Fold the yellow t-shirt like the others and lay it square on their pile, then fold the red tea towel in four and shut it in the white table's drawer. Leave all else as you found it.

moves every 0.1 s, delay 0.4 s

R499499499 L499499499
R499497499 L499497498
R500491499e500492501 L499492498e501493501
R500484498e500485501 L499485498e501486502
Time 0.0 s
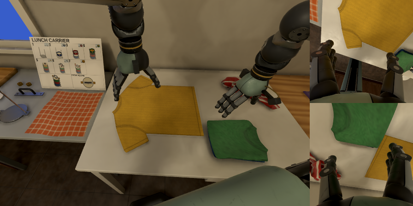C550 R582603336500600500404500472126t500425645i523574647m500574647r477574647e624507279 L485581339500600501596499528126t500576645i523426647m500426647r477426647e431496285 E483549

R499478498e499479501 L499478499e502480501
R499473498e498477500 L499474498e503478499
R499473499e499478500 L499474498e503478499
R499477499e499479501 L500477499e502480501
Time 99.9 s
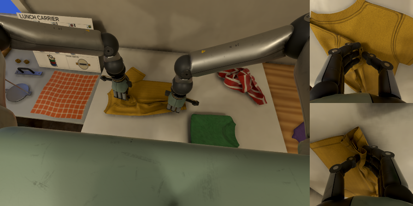C565 R527662327504599513470514406005t500489643i523511646m500512646r477510646e587552316 L461659341499600500530500595005t500511643i523489645m500488646r477489645e400552321 E506564

Rt500499500
R500500500 L501499499
Rt500499501
Rm500500501
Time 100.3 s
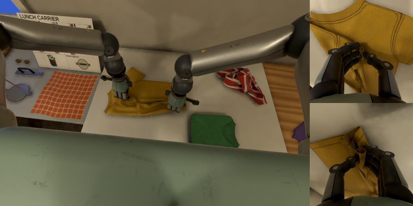C565 R527662328504599513470514406006t500488644i523512646m500512646r477510646e587552316 L461659342499600500530500595006t500512644i523488646m500489646r477488646e400552321 E506564

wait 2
Rm500499500
Ri500499500
Rt500504498i500497499m500498499r500498499 Lt500497499i500502499m500502499r500501500
Rt500509496i500495498m500495498r500495498 Lt500493497i500504498m500505498r500504499
Rt500513494i500493497m500493497r500493498 Lt500488495i500507498m500507498r500506498
R501499499t500512494m500493497r500494498 Lt500488495i500506498m500507498r500506498
Rt500510495i500495498
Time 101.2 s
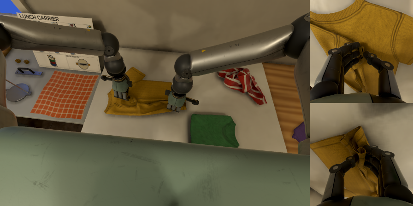C565 R527662328504599513470514406007t500486645i523512647m500511647r477511646e587552316 L461659342499600500530500595006t500513644i523488646m500489646r477488646e400552321 E506564

Ri500496499 Lm500509497r500503499
Rr500497499 Li500502500
Lt500491496
Lr500501500
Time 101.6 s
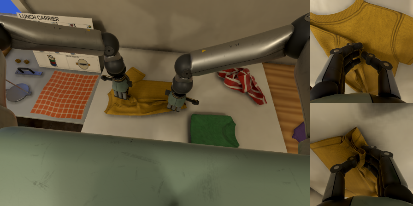C565 R527662328504599513470514406001t500491643i523507645m500511646r477506645e587552316 L461659342499600500530500595002t500508643i523494644m500489647r477494644e400552321 E506564

Lt500491496m500511496r500501500
Lt500491496r500501500
Li500501500r500501500
hold
Lt500490496m500512496r500501500
hold
L500498499
R500497499 L501495499t500490495i500501500m500513496r500501500
R500495499498499500500 L501491498500499500500i500502499
R501492498497498501500 L501486497m500514495r500501500
R501489498496498502500 L501481495501499500500t500490495r500501500
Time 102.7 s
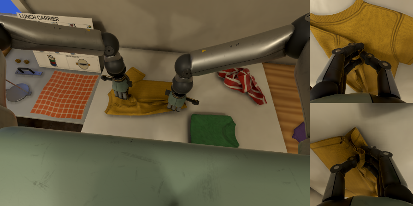C565 R527662328504599513470514406002t500491643i523506645m500511646r477505644e587552316 L461659342499600500530500595002t500506643i523497644m500487648r477497644e400552321 E506564

R501486497496497502500 L502476494501498500500
R501485496495497501500 L502474493
R500483496495497501500m500492497 L502472493500499500500e497482498
R500483496496497502500e504488499 L501472492500498500500e499474498
